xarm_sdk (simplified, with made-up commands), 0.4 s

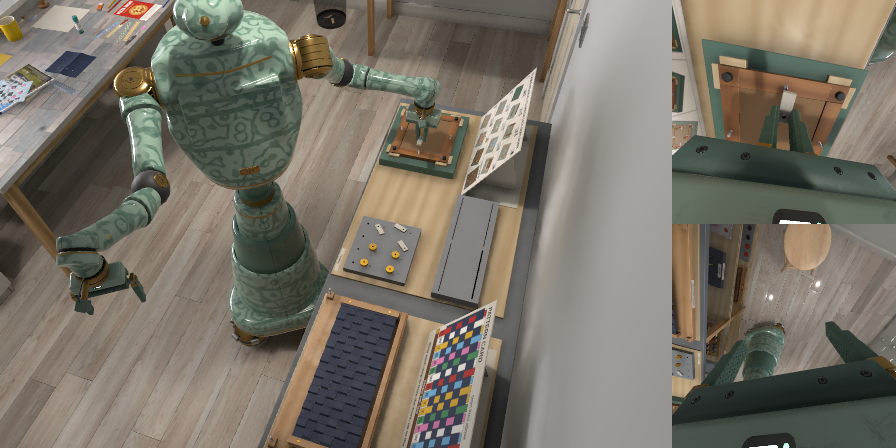R 575 -360 402, 0 1 -100, 0 -100 -1, 110. L -16 608 121, 0 -1 -100, -59 -81 0, 15. Base. Camera 1355 40 1510, -61 10 -79, 24 97 -6
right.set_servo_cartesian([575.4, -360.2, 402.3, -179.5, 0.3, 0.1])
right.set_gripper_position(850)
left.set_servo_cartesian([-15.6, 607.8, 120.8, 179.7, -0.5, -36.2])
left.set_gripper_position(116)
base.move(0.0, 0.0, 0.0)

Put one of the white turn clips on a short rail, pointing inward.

right.set_servo_cartesian([575.6, -360.1, 402.3, -179.6, 0.3, 0.1])
left.set_servo_cartesian([-115.3, 673.4, 125.7, 179.7, -0.2, -34.2])
left.set_gripper_position(60)
base.move(-0.1, 0.0, 0.0)
